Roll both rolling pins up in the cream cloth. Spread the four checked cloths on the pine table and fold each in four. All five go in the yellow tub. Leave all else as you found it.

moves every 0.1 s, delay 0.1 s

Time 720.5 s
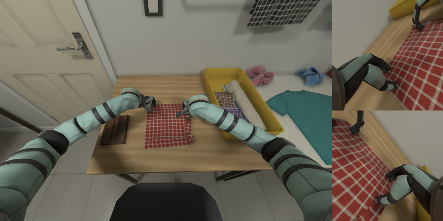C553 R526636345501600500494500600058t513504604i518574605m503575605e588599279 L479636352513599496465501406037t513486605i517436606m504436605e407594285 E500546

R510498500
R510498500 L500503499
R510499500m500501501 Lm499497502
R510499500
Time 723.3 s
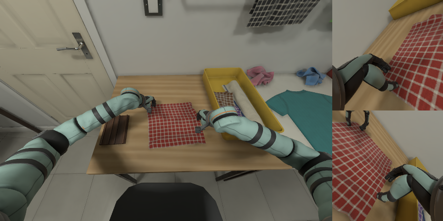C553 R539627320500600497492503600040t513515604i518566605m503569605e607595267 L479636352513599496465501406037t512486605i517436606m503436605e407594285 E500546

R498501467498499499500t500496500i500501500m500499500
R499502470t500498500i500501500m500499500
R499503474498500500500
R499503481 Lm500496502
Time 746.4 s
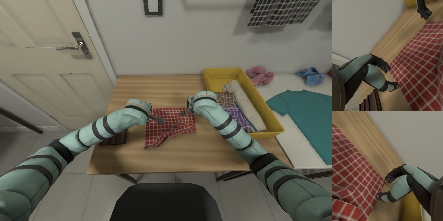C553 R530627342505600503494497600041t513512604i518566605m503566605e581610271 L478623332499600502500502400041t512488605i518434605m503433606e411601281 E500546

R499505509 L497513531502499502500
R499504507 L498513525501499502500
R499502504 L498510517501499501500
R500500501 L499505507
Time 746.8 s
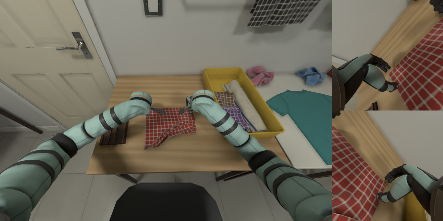C553 R529629346505600503494497600041t513512604i518566605m503567605e580609273 L477629344497600503502503400042t512488605i518433605m503433606e413598284 E500546

R500499499 L500500500501500500500
hold
hold
R500501499 L500501499
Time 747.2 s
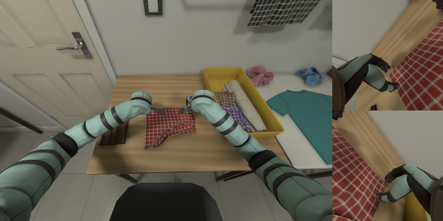C553 R529629347505600504494497600041t513512604i518566605m503567605e580609273 L477629346497600504502504400042t512488605i518433605m503433606e413598285 E500546

R500503499 L500503499
R500505499 L500505499
R500506499 L500507499
R500507499 L500507498
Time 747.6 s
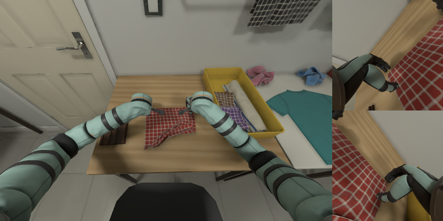C553 R529632347505600503494497600041t513512604i518566605m503567605e580609272 L476632346497600503503504400042t512488605i518433605m503433606e413599284 E500546

R500507499 L500507498
R500505498 L500505499
R500503498 L500503499
L500501499
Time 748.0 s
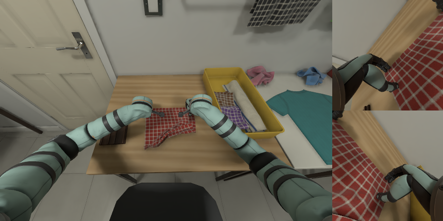C553 R529635347505600504494497600041t513512604i518566605m503567605e580610271 L477635345497600504502504400042t512488605i518433605m503433606e414600283 E500546

hold
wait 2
R500500499 L499500499
R500501499 L499501499
R500501499 L500501499
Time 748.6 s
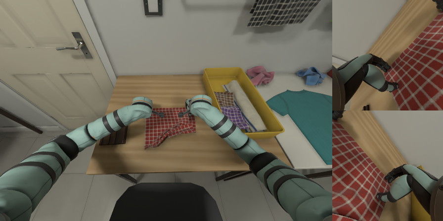C553 R529636347505600504494497600041t513512604i518566605m503567605e581610271 L476636345497600504502504400042t512488605i518433605m503433606e413600283 E500546

R500501499t500501500 L500502499t500498500i500502500m500503500
R500502499t500505500i500497500m500498500 Lt501495500i500503500m500502500
R500502498t501511499i500493499m500496499 L500502498t501489499i500507499m500504499
R500501498t502520496i499487498m500493498 L500501498t502480496i500512498m500506498
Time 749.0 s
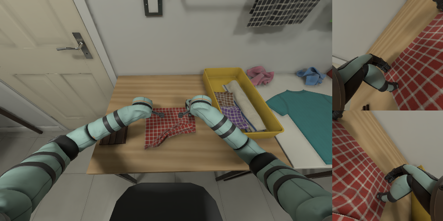C553 R529636347505600504494497600041t513513604i518566605m503566605e580610271 L476636346497600503502504400041t512487604i518434605m503434606e414600284 E500546

R500501498t503529491i499482495m500490497 L500501498t502478495i500513497m500508498
R500501498t503526491i499483495m500489498 L500501498t502479493i500514497m500509498
R501500497t501514495i500489497 L500500497t501490497i500507498
R501499496t500503500i500496500 L500499496t499513505i500493503m500497502
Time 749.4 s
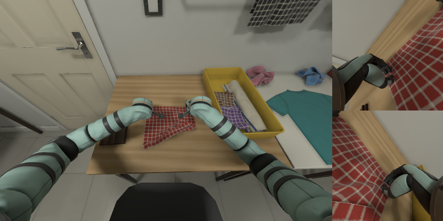C554 R529637346505600503494497600002t515538598i517549602m503556603e581611270 L476637345497600503503503400008t514466600i518449603m503442603e413601282 E500546

R500500496t499500502i500497501m500498501 L500499496t498516506i500492503m500498502
R500501497t499497502i500498500 L500500497i500493503m500499502
R500502498t499497502i500498500 L500502497t499507502i500498501
R500502498t499496502i501499501m500499501 Lt499503501m500499500
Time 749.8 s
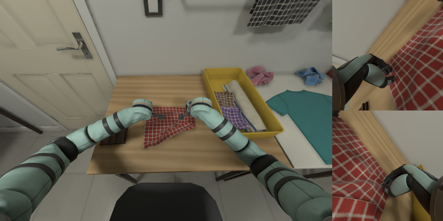C553 R529637345505600504494496600001t514537600i517549603m503552603e581611270 L476637344497600504503504400013t513470603i518446605m503443605e413601283 E500546

R500502497t500498501 L500503497t500495499i500504499m500502499
R501502497t500503500i500498500m500498500 L500502496t501486495i500510497m500505498
R500502497t501506498i500496499m500497499 Lt503477490i499517494m500509497
R500502497t501511495i500492497m500495498 L500501498t503477488i499517493m500509497
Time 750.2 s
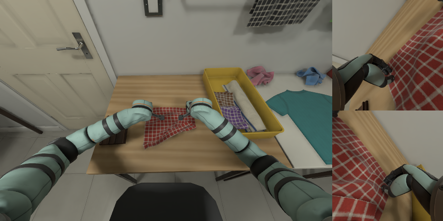C553 R529637345505600504494496600002t514535602i518548604m503551604e581611269 L477637343497600504503504400007t513466602i518449604m503445604e413602282 E500546

R500502497t502514493i500490496m500495498 L500500497t502485492i499512495
R501501496t503520489i499485494m501493498 Lt500514506i501495502m500496503
R500501496t503521488i499484493m501494498 L500501497t500510506i501498502m500499503
R500501497t503522488i499483493 L500501497m500500503
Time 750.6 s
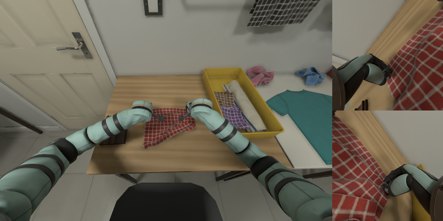C553 R529637343505600504494496600000t514537601i518547603m503546602e581612268 L477637342497600504502504400000t512458599i516452603m503451602e413602282 E500546

R501502498t504523487i501482492m500494497 L500501497t500501502i501500501m500503501
R501502499 Lt500500502i501502501m500504501
Rt504524486i501481491m500493497 L500503498m500504501
Lt500499501i500503500m500505500
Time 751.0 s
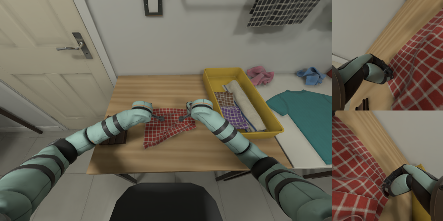C553 R530637343505600504494496600000t513537601i516547604m504545603e581612268 L476637342497600504503504400000t512462603i518452605m503452605e413602281 E500546

Lt500497500i500505500m500505500
R499502499t503525486m500494497 Lm500506500
Ri499481491 Li500506500m500501500
Li500507499
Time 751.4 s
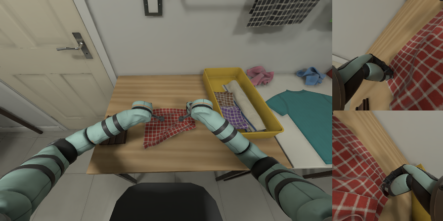C553 R529636343505600504494496600000t514538602i517547604m504544603e581612269 L476636342497600504503504400000t512462605i518454606m503456606e412602282 E500546

Ri499480490m500494497 Li500507498m500499499
R500501500t503525485 L500503499t501492497i499507497m500504498
R500500500m501493497 L499502499t503480491i498515493m501509496
Rm501494497 L499501500t505469482i497522488m501513494
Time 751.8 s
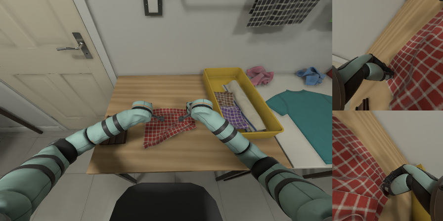C553 R529636343505600504494496600000t514538602i517547604m503543603e581612269 L477636342497600504502504400000t511461605i518457606m503456605e413602282 E500546

R499498499 L499499500t506467480i498522487m501512493
R500496499 L500497499
R500495499i499479490 L500495499t507470482i498519489
R500493499 L500493498
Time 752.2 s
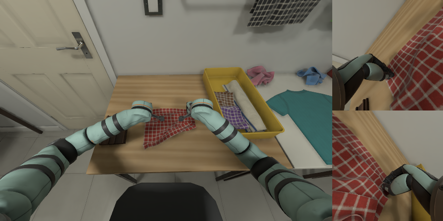C553 R530636342505600504494497600000t514538602i517547604m503543603e581612268 L476636341497600503502504400000t511458603i517462604m503458605e413602281 E500546

R500491499m501494497 L500492498
R500490499t503526485 L500490499
R500489499 L500489500t503492496i499506497m501505498
R500488499m500493497 L500488499
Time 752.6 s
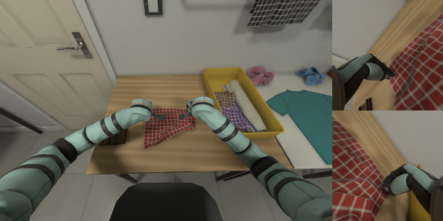C553 R530633342505600504494497600000t514538602i517547605m504543603e581612269 L476633341497600504503504400000t511458603i518461604m503458605e413602281 E500546

R500487499i499479489 L500487499
R500491499t503526484i499478489 L500491499i500506498m499505498
Rt503527484 L500496499t502494497i501504499m499503499
Lt501500499i501500500m499501500
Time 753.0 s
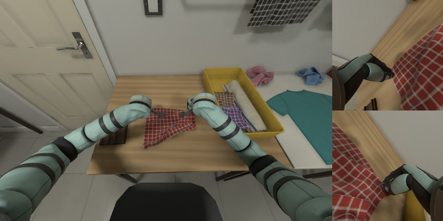C553 R530629342505600504494497600000t514538602i517547605m502542603e580611270 L476629341497600504502504400000t511459603i518460605m504457606e413601282 E500546

Lt500505501i500497501m500499501
Rm502493496 Lt500504500i500497501
Ri499477488 Lt500502500m500500499
Lm500501499
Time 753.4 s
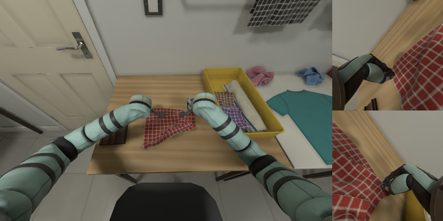C553 R530628342505600504494497600000t514538603i517547605m503542603e580611270 L476629341497600504502504400000t510462603i519459605m502457606e413601282 E500546

Lt500499500i500501500
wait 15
Lm501501500
hold
hold
hold
hold
hold
hold
hold
hold
hold
hold
hold
hold
hold
Li499501500
hold
hold
hold
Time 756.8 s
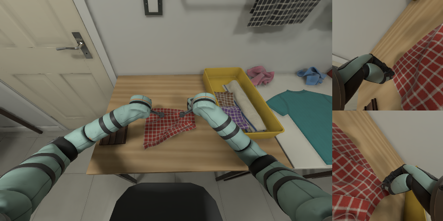C553 R530629342505600504494497600000t515538603i518547605m504542603e580611270 L476629341497600504502504400000t510462603i519459605m503457606e413601282 E500546

hold
Lt500500499
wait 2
Lt500498499i500501499m500502499
L500498500i501501500m500501499
L500498501499500500500t500502500i501497501m500498499
L500499503498500500500t500506501i501494502m499495500
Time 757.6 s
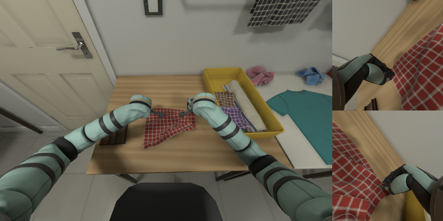C553 R530629342505600504494497600000t515538603i518547605m504542603e580611270 L476629341497600504503504400000t510463603i519460605m503458606e413601282 E500546

L500499505498500499500t500513501i501486502m499489500
L500499507498500499500t500507501i500494501m500496501
L500499507498500499500t500509500i500489500m501493500
L500499506t501502500i499496499m501498500
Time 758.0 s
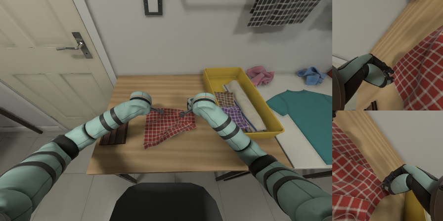C553 R530629342505600504494497600000t515538603i518547605m504542603e580611270 L476629344497600500503500400008t510472603i520452607m502450606e414600284 E500546

L500499505499500500500t501507501i499491499m501493500
L500499505t501502501i499497499m500498500
L501500506t501507500i499493499m500493499
L500502506t501503500i499497499m500497499
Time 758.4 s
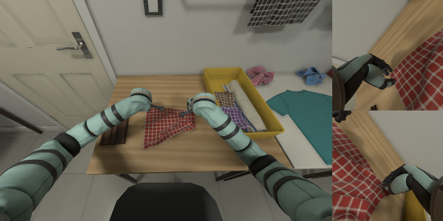C553 R530629342505600504494497600000t515538603i518547605m504542603e580611270 L477629347498600498503498400019t511477604i519445606m503445606e415599285 E500546

L500503505t501507500i500492500m500492500
L500503504t501502500i500497500m500498500
L500504502t501507500i500493500m500493500
L500505501t501507500i500493500m500493500
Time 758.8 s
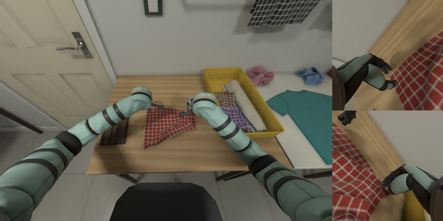C553 R530629342505600504494497600000t515538603i518547605m504542603e580611270 L477631349498600498503498400030t512482604i518439606m503439605e416598286 E500546

L500506500
L500506499
L499505499
L499504499
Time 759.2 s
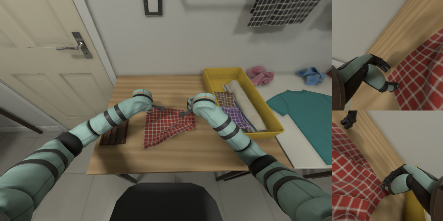C553 R530629342505600504494497600000t515538603i518547605m504542603e580611270 L477634350498600498502498400043t513488604i518433606m503433605e416599285 E500546

L500501499
hold
hold
hold
L500500499
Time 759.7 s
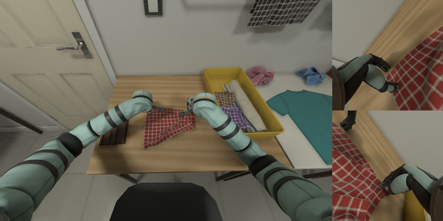C553 R530629342505600504494497600000t515538603i518547605m504542603e580611270 L477636350498600498503498400044t513489604i518432606m503432605e416599285 E500546

L500501499
L500501499
L500502499t500499500i500502500m500502500
L500503498t500495500
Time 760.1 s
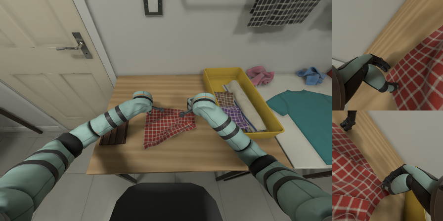C553 R530628342505600504494497600000t515538603i518547605m504542603e580611270 L477636350498600499503499400044t513489604i518432605m503432605e416599285 E500546

Lt500491499i500505499m500503499
L499503497t501486498i500510499m500504499
L499502497t501485497i499512498m500505499
L500502496t501485497i499515498m500506499
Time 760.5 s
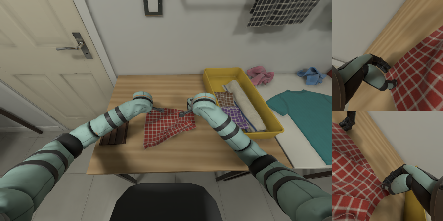C553 R530629342505600504494497600000t515538603i518547605m504542603e580611270 L477636350498600500503500400031t513478603i518434605m503436604e416600285 E500546

L500501496t500491498m500505499
L500501496t499511503i500498501m500500501
Lt499513503i501495502m500499501
L500501497t499511503m500500501
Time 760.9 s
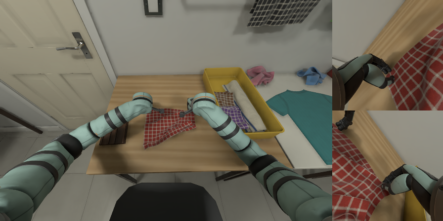C553 R530629342505600504494497600000t515538603i518547605m504542603e580611270 L477637349498600499502499400018t513473603i517444604m503440604e416600284 E500546

L499502497i501497502m500500501
Lt500500501i500499501
L500503498t500494499i500503500m500501500
L500503497t501487497i500507498m500504499
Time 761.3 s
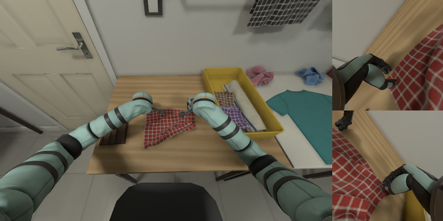C553 R530629343505600504494497600000t515538603i518547605m504542603e580611270 L477636349498600499503499400026t513479604i518442605m503440605e416600284 E500546

L500502497t501484495i500511497m501506498
L500502496t502482494i499514496m501507498
Lt501487495i499511497m500506498
L500500497t501489496i500508498m500505499
